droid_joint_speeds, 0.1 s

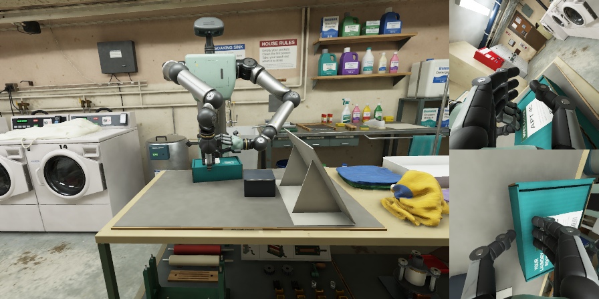R joints 86 -7 -133 41 -70 43 -40, 564 -57 913, -33 0 -95, -95 0 33, 27, tips 0 -23 145, 23 22 147, 0 21 146, -23 22 147. L joints 46 42 -93 88 -1 48 75, 435 -22 971, -8 -100 1, -53 4 -85, 18, tips 0 19 145, 23 -17 146, 0 -17 147, -23 -17 146. Torso joints 855. Base. Camera 1542 -80 1222, -97 10 -24, 11 99 -4

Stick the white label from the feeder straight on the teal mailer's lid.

[0.00, 0.00, 0.00, 0.00, 0.00, 0.00, 0.00, 0.77, 0.000, 0.000, 0.000, 0.000, 0.000, 0.000, 0.000, 0.000, 0.000, 0.000, 0.000, 0.000, 0.00, 0.00, 0.00, 0.00, 0.00, 0.00, 0.00, 0.85, 0.000, 0.000, 0.000, 0.000, 0.000, 0.000, 0.000, 0.000, 0.000, 0.000, 0.000, 0.000, 0.000, 0.000, 0.000, 0.00]
